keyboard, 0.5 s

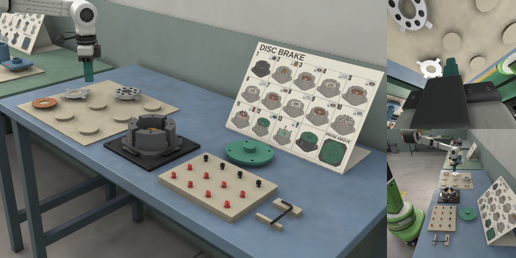R -348 533 1493, 0 100 0, 9 -1 -100, 0. Base. Camera 641, 1 43 90, 100 -3 0

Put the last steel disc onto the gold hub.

> a65 f37 w77 e3
